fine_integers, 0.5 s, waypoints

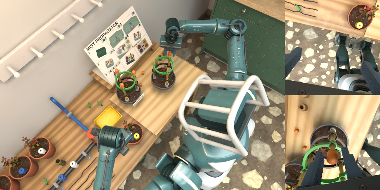R 456 -292 304, 0 1 -100, -88 -47 0, 34. L 280 280 422, 0 0 -100, 0 -100 0, 110. Base. Camera 65 314 1258, 33 -29 -90, -77 -64 -7
45559,-29184,30418,-26836,16172,75,3388,27964,28033,42248,31404,35,6,11000,0,0,0

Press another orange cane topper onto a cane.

45532,-29276,33854,-26910,16218,49,3388,27986,28021,42252,31403,36,5,11000,11,-7,-2
